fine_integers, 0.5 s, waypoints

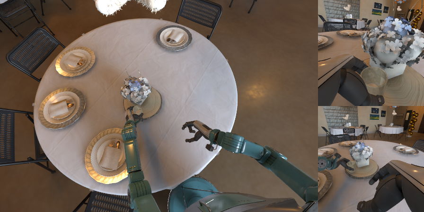R 441 61 225, 0 63 -78, 100 0 0, 30, tips 15 16 125, 15 78 126, 6 43 74. L 691 286 67, 44 -57 -69, -79 -62 1, 48, tips 15 -16 124, 21 -79 125, 4 -80 125. Camera 278 218 951, 43 -8 -90, -22 -98 -2
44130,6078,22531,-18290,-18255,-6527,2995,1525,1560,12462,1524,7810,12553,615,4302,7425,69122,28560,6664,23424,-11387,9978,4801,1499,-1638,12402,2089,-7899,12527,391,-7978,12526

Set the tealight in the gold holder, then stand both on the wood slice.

44104,6088,22558,-18291,-18255,-6527,2991,1532,1497,12463,1522,7859,12554,617,4303,7437,69130,28562,5911,23423,-11391,9979,3343,1571,-2787,12236,2066,-7131,12444,415,-7502,12431
